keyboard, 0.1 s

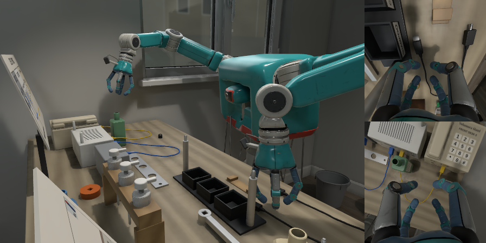R -271 153 1046, -23 94 -26, -12 24 96, 45, tips 0 -29 123, 29 0 124, 0 29 123, -29 0 123. L 199 306 476, 7 99 -11, 29 9 95, 32, tips 0 22 123, 23 0 123, 0 -23 123, -23 0 123. Base. Camera 351, 0 27 96, 100 1 0

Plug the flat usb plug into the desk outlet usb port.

L> a1 f9 s1 e1 x4 thumb 0 -4 0 index -3 0 0 middle 0 3 0 ring 3 0 0
